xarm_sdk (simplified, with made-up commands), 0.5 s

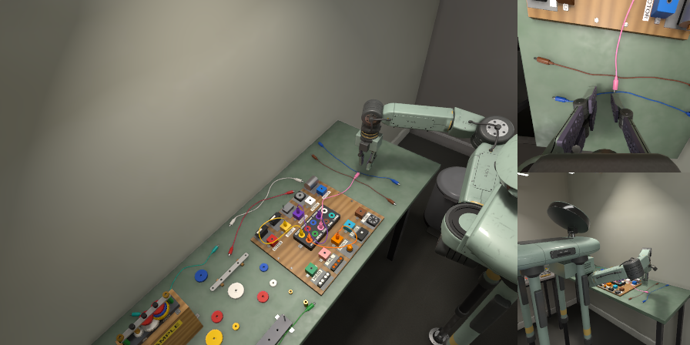R 648 -203 102, 0 1 -100, 99 11 0, 24. Base. Camera 208 680 1129, 53 -42 -73, -72 -68 -14
arm.set_servo_cartesian([647.5, -202.7, 102.5, -179.8, -0.6, 96.5])
arm.set_gripper_position(167)
base.move(0.0, 0.0, 0.0)

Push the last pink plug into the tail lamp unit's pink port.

arm.set_servo_cartesian([647.6, -202.4, 77.5, -180.0, 0.1, 94.3])
